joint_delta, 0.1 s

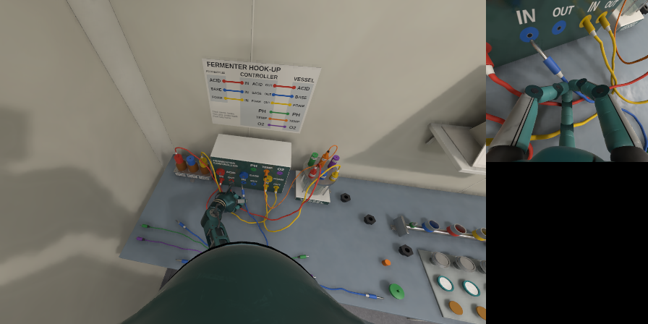R joints -22 3 75 -58 -38 -166, 507 -2 44, 35 -64 -68, -90 -43 -6, 0, tips 0 -5 150, 9 5 152, -5 3 152. Torso joints 837. Base. Camera 105 -1 875, 61 -1 -79, -1 -100 0

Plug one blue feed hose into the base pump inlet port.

R507504496504505493520t500516489i473484479m526485478 B500500500
